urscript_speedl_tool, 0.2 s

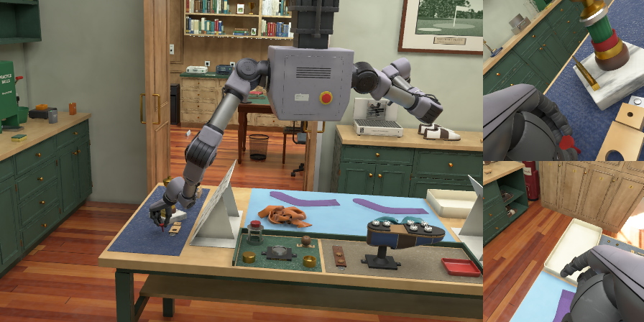R 781 381 2372, -27 88 39, 95 30 -1, 63, tips 15 -7 124, 25 99 126, 5 44 74, -11 40 66, -27 38 59. L -316 865 1995, 0 100 0, 82 0 -58, 15, tips 16 -32 124, 22 -62 125, 5 -62 125, -11 -40 63, -27 -38 57. Base. Camera 906, 1 27 96, 100 -3 0

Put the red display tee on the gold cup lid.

speedl(in_tool([0.000, 0.000, 0.000, 0.00, 0.00, 0.00]), a=5) # right
rq_move(88) # right
set_thumb([0.000, 0.000, 0.000]) # right
set_index([0.000, 0.000, 0.000]) # right
set_middle([0.000, 0.000, 0.000]) # right
set_ring([0.000, 0.000, 0.000]) # right
set_little([0.000, 0.000, 0.000]) # right
speedl(in_tool([-0.004, -0.004, -0.083, 0.00, 0.00, 0.00]), a=5) # left
rq_move(254) # left
set_thumb([0.000, 0.000, 0.000]) # left
set_index([0.000, 0.007, 0.001]) # left
set_middle([0.000, 0.003, -0.006]) # left
set_ring([0.000, -0.001, -0.012]) # left
set_little([0.000, 0.000, -0.007]) # left
set_base([0.000, 0.000, 0.00])
